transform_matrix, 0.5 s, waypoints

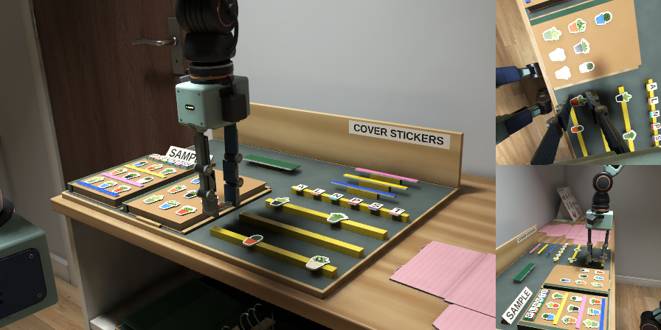R 429 42 64, 0 0 -100, 99 10 0, 36. Camera -84 -603 400, 63 71 -33, 73 -68 -6
matrix: -0.101 0.995 -0.005 0.429 0.995 0.101 0.001 0.042 0.001 -0.005 -1.000 0.064; gripper: 0.036

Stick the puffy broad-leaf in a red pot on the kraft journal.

matrix: -0.102 0.995 -0.002 0.487 0.995 0.102 0.001 0.122 0.002 -0.002 -1.000 0.068; gripper: 0.035
